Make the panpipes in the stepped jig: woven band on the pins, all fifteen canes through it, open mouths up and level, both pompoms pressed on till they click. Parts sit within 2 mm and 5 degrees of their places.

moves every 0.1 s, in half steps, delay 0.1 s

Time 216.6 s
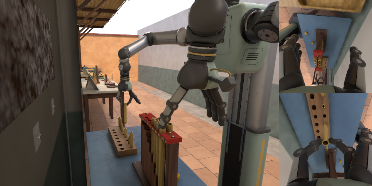C512 R478573533501600500595499532014t500483645i523590639m500515646r477591639e518469586 L532537356496599516405501469126t500576645i523426647m500426647r477426647e607449332

R533440416
R533442417i500497502
R533442417i500495503e467460451
R533442417e468444442
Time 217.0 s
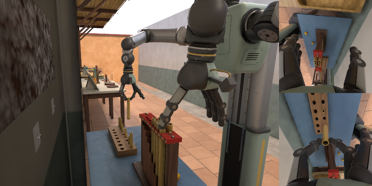C512 R485560515501600500595499532014t500483645i523588640m500515646r477588641e513464579 L532537356496599516405501470126t500576645i523426647m500426647r477426647e607448332

R533440417i500498501e471434434
R533440417i500498501e474442437
R534442419e479444433
R534442419e484440430
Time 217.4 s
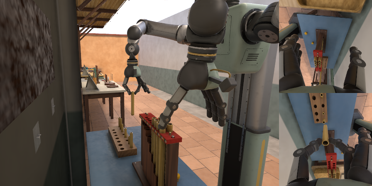C512 R492547497501600500595499532014t500483645i523584642m500515646r477588641e507451566 L532537355496599516405501470126t500576645i523426647m500426647r477426647e607449332

R534440419e488448429
R532442420e490460428
R533446416e496452423
R534454413e502448416
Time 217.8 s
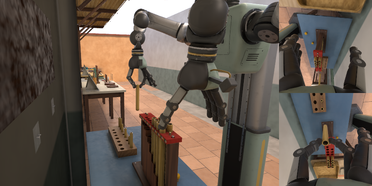C512 R499535479501600501595499532014t500483645i523584643m500515646r477588641e504440551 L532537356496599516405501470126t500576645i523426647m500426647r477426647e607449332

R535470410e500464410
R535486406e494486408
R533498402e496498401
R531502403e500504402
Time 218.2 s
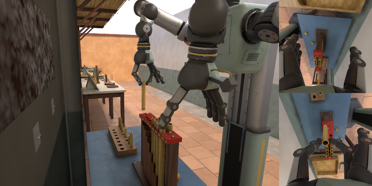C512 R507530458501600501595499532014t500483645i523584643m500515646r477588641e505432531 L532537355495599516405501469126t500576645i523426647m500426647r477426647e607449332

R530502410e504508411
R531504421e508508420
R523502444
R514500468
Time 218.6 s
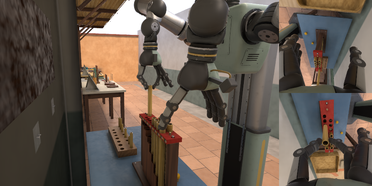C512 R513531439501600501595499532014t500483645i523584643m500515646r477588641e506433511 L532537355496599517405501470126t500576645i523426647m500426647r477426647e607449332

R506500489
hold
hold
hold
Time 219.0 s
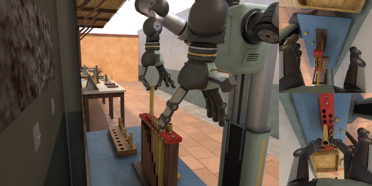C512 R514531436501600501595499532014t500483645i523584643m500515646r477588641e507433506 L532537356496599516405501470126t500576645i523426647m500426647r477426647e607449332

hold
hold
R502498504
hold
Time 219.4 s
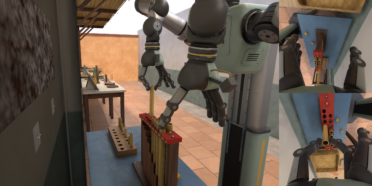C512 R514531436501600501595499532014t500483645i523584643m500515646r477588641e507433506 L532537355496599517405501469126t500576645i523426647m500426647r477426647e607449332

hold
R503506501
R505512496
R504516494
R503514497
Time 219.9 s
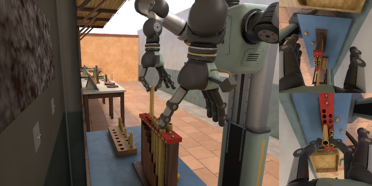C512 R514532435501600501595499532014t500483645i523584643m500515646r477588641e507434505 L532537356496599516405501470126t500576645i523426647m500426647r477426647e607449332

R502508499
hold
hold
hold
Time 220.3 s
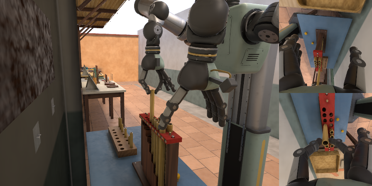C512 R514535434501600501595499532014t500483645i523584643m500515646r477588641e506435504 L532537355496599517405501469126t500576645i523426647m500426647r477426647e607449332

hold
hold
R502502504500502500500
R503506501
R503510501
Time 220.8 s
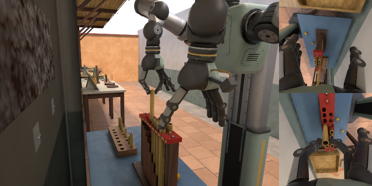C512 R514535434501600501595499532014t500483645i523584643m500515646r477588641e506436504 L532537355495599517405501470126t500576645i523426647m500426647r477426647e607449332

R502512504
R502514504
R502518504
R502528504
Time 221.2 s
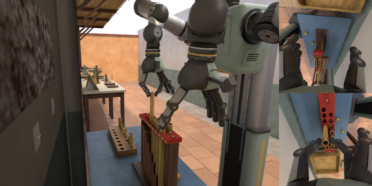C512 R514538434501600501595499531014t500483645i523584643m500515646r477588641e506437503 L532537355496599517405501469126t500576645i523426647m500426647r477426647e607449332

R503540503
R503544501
R501544502
R502544504
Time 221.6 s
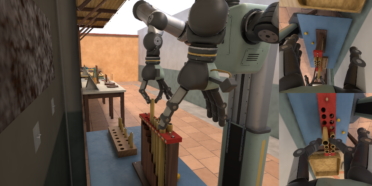C512 R515546434501600501595499531014t500483645i523584643m500515646r477588641e504442501 L532537355496599516405501470126t500576645i523426647m500426647r477426647e607449332

R502546504e496524486
R503544503
R502542504
R503532503
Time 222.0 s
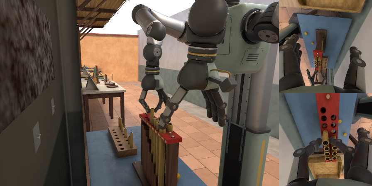C512 R515556434501600501595499531014t500483645i523584643m500515646r477588641e503448499 L532537355495599516405501470126t500576645i523426647m500426647r477426647e607449332

R501520502
R501518502
R503518503
R503510503
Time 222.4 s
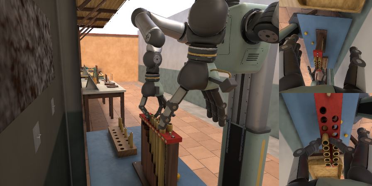C512 R515563434501600501595499531014t500483645i523584643m500515646r477588641e502453498 L532537355496599516405501470126t500576645i523426647m500426647r477426647e607449332

R501504502
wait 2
R502498504t500504498i500499500m500496499
R502496504t500501500m500498500
Rt500499500i500501500m500501500
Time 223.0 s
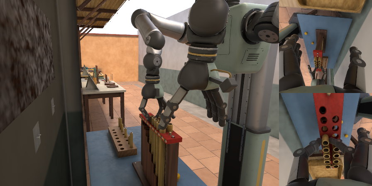C512 R515563434501600500595499531014t500483645i523583643m500515646r477588641e502453497 L532537355495599517405501469126t500576645i523426647m500426647r477426647e607449332

R502494504i500501500
R502484504t500499500
R502472504t500499500m500501500
R501458506t500497500m500503500
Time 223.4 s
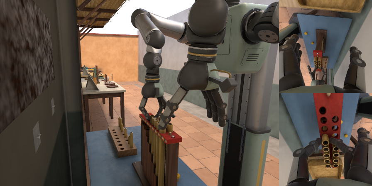C512 R515562434501600501595499531017t500482645i523584643m500516646r477588641e502452498 L532537355496599517405501470126t500576645i523426647m500426647r477426647e607449332

R499450512500502500500t500493500i500506496m500507500r500505497
R492462527500510500500t500492500i500511493m500508500r500509493
R484480544500516500500i500512492r500511492
R476494565500522500500i500512491
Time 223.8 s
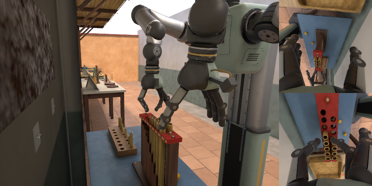C512 R514553437501600500596499528028t500477645i523589640m500522646r477592638e502447503 L532537355495599517405501470126t500576645i523426647m500426647r477426647e607449332

R470500581500528500500i500509493r500507494e487496574
R467500589500532500500e489496584
R467498593500534500500i500503497e491502589
R466500596500536500500i500501499e496504594
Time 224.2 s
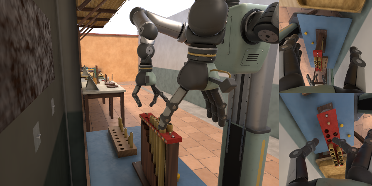C512 R507553452501600500600499509034t500473645i523601630m500525647r477601631e499446519 L532537356496599517405501470126t500576645i523426647m500426647r477426647e607449332

R465500594500534500500i500501499r500501499e503504591
R466500596500534500500i500504497e508506593
R467504593500534500500i500503497e512510587
R468524586500530500500e511520574
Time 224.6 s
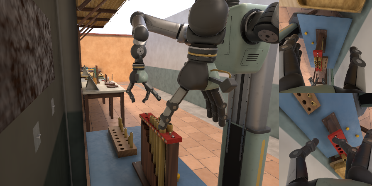C512 R499553473501600499598499482034t500473645i523601631m500525647r477602629e500447540 L532537355496599517405501470126t500576645i523426647m500426647r477426647e607449332

R472546576500524500500
R478568558500516500500
R486584543500510500500
R491594530e492572506
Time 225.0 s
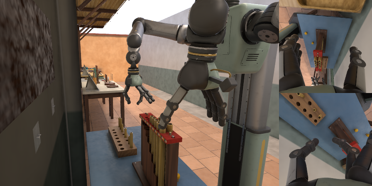C512 R492562489501600499593499464034t500473645i523603629m500525647r477602629e501453554 L532537356495599516405501469126t500576645i523426647m500426647r477426647e607449332

R493598525e492574501
R494598522501500502500e495580502
R494594522e498578501 Le494500501
R497590519
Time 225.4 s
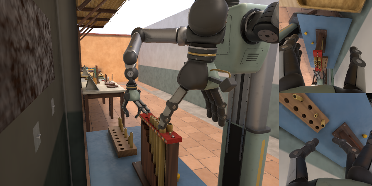C512 R490583494501600499593499462034t500473645i523603629m500525647r477602629e500469555 L532537355495599516405501470126t500576645i523426647m500426647r477426647e607449332

R497578512
R499556507
R502534504
R503514501
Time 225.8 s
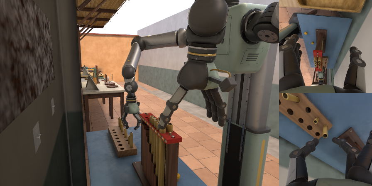C512 R489601497501600500593499462034t500473645i523603629m500525647r477602629e500481554 L532537356495599516405501470126t500576645i523426647m500426647r477426647e607449332

hold
hold
R501510502t500502500m500498500
R501524502t500506500m500495500
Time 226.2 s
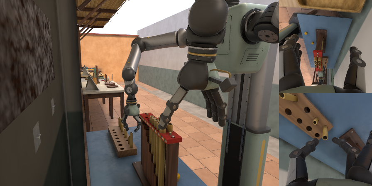C512 R489603497501600499593499462034t500473645i523603629m500525647r477602629e500482554 L532537356495599516405501470126t500576645i523426647m500426647r477426647e607449332

R501530502t500509500m500492500
R501528502t500511500m500490500
R503516501t500503499i500499501m500496499r500499501
R503504501t500506498i500495505m500492497r500495504
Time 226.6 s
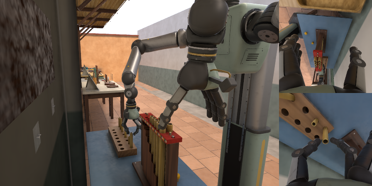C512 R489609497501600499593499462020t500480645i523603629m500518647r477602629e500486552 L532537356496599516405501470126t500576645i523426647m500426647r477426647e607449332

Rt500503500i500500501m500498500r500501500
Rt500501500m500499500r500501499
Rt500503499i500499500m500495499r500499501
R501496502t500504498i500495504m500493497r500494505e502504505
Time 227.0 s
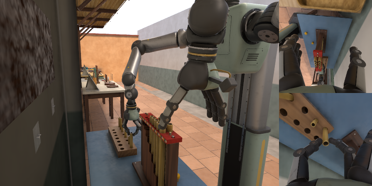C512 R489609497501600499593499462015t500483645i523602630m500516646r477601630e500486552 L532537356496599516405501470126t500576645i523426647m500426647r477426647e607449332

R501486502t500505498i500494505m500492497e505506511
R501470502i500496503m500493498r500494505e504496514
R503444501i500498502r500494505e501472517
R503418501r500493505
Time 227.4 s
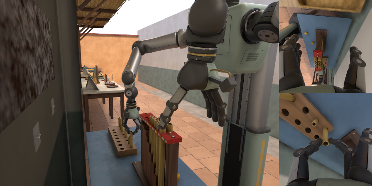C512 R489606497501600499593499462013t500484644i523593637m500514646r477596635e501486554 L532537356496599516405501470126t500576645i523426647m500426647r477426647e607449332

R507402495i500499500
R512396488r500498501
R520396480i500498501r500498501
R524398476i500495503r500497502e498440495
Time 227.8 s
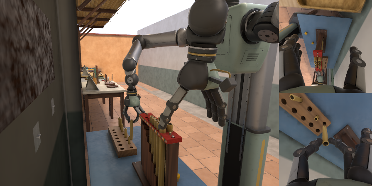C512 R490587495500600499593499462013t500484644i523591638m500514646r477589640e501476559 L532537356496599516405501470126t500576645i523426647m500426647r477426647e607449332

R525400472i500494504r500496502e495432483
R526402471e496438482
R531402467e498438477
R538406461r500497501e500426470
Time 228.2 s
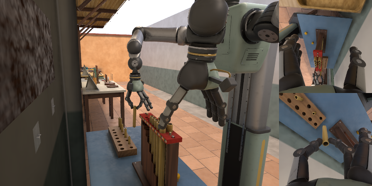C512 R495565489500600499593500462013t500484644i523586642m500514646r477585642e501462558 L532537356496599516405501470126t500576645i523426647m500426647r477426647e607449332

R542410455e502420455
R544414452e504426455
R546418447e510424448
R546426440e510432439
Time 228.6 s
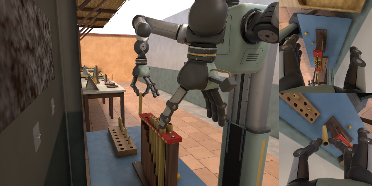C512 R504545480500600499593500462013t500484644i523585642m500514646r477582643e502446550 L532537356496599516405501470126t500576645i523426647m500426647r477426647e607449332

R544448426e503454427
R540470412e497478409
R536490403e495492399
R535500401e498500396
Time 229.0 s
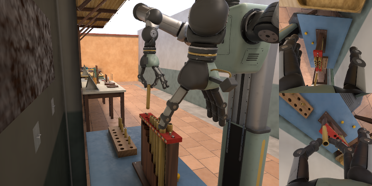C512 R513533464500600500593500462013t500484644i523585642m500514646r477582643e503435533 L532537356496599516405501470126t500576645i523426647m500426647r477426647e607449332

R533504407e502506401
R530504419e507508416
R521502443e508506440
R514502468e506504464
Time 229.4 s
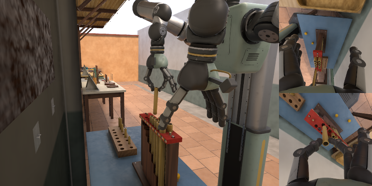C512 R520534444500600500592500462013t500484644i523585642m500514646r477582643e504436512 L532537355496599517405501469126t500576645i523426647m500426647r477426647e607449332

R508500488
hold
hold
hold
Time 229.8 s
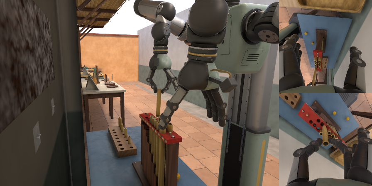C512 R522535439500600500593500462013t500484644i523585642m500514646r477582643e505436507 L532537356495599516405501470126t500576645i523426647m500426647r477426647e607449332

R499506498497500497500
R498512495494500496500
R498516496494500496500
R499514498
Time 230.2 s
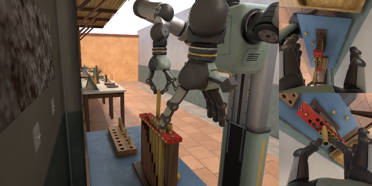C512 R522536438502600498592497462013t500484644i523585642m500514646r477582643e504438508 L532537355495599517405501470126t500576645i523426647m500426647r477426647e607449332

R500508500497500499500
hold
hold
R502500505500498500500
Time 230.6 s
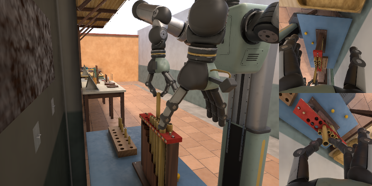C512 R521538437503600496592495462013t500484644i523585642m500514646r477582643e503440508 L532537355496599516405501470126t500576645i523426647m500426647r477426647e607449332

R502504505
R502510505
R502512504
R503514503
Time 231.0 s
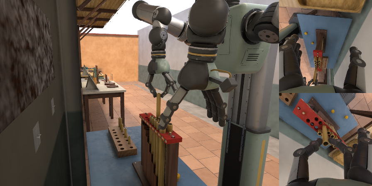C512 R522539437503600496593495463013t500484644i523585642m500514646r477582643e503440508 L532537355495599516405501470126t500576645i523426647m500426647r477426647e607449332

R503518501
R501526502
R502532504
R502536504
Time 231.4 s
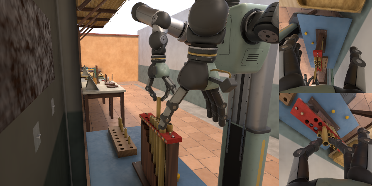C512 R522544437503600496593495463013t500484644i523585642m500514646r477582643e502443507 L532537355495599516405501470126t500576645i523426647m500426647r477426647e607449332

R502538504t500504499m500492497
R501536502500500500500
R501536502
R501536502e497522488
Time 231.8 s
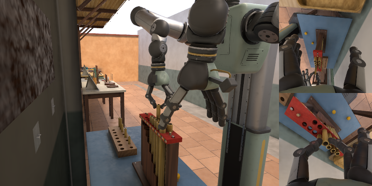C512 R522553437504600497593495463013t500484645i523585642m500514646r477582643e501450505 L532537355496599516405501470126t500576645i523426647m500426647r477426647e607449332

R503536503e499518487
R503528503
R502520504
R502516504
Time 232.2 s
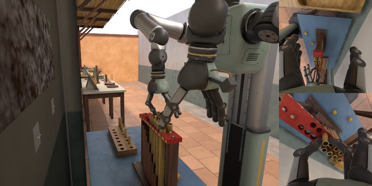C512 R522560437504600497593495463013t500483645i523585642m500514646r477582643e501453503 L532537355495599516405501470126t500576645i523426647m500426647r477426647e607449332

R502518504
R501512502
hold
hold
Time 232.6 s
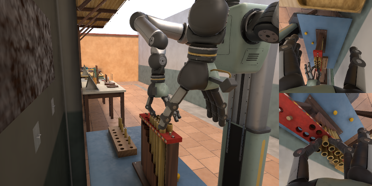C512 R522563437504600496593495463012t500483645i523585642m500513646r477582643e500455502 L532537355496599516405501470126t500576645i523426647m500426647r477426647e607449332

R503498503t500503499m500495498
R502496504t500501500m500498500
Rt500499500m500501500
R501494502
R503484501t500499500
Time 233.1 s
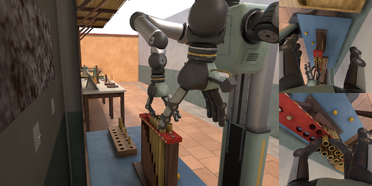C512 R522563437504600496593495463015t500482645i523585642m500515646r477582643e500455503 L532537355496599517405501470126t500576645i523426647m500426647r477426647e607449332

R502470504t500499500m500501500
R500456509t500497500m500503500
R496450515500496500500t500493500i500506496m500507500r500507496
R491464530500488500500t500492500i500511493m500509500r500511493
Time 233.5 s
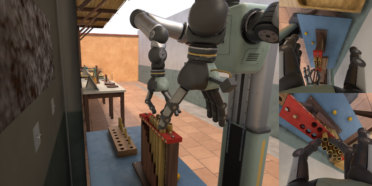C512 R521556438504600496593495463018t500481645i523585642m500517646r477582643e500451504 L532537355496599517405501470126t500576645i523426647m500426647r477426647e607449332

R484484549501482502500i500512492r500512492
R473496569501476502500i500510492r500510493e496482554
R465498583501470502500i500506495r500507495
R464500592501466502500r500505497
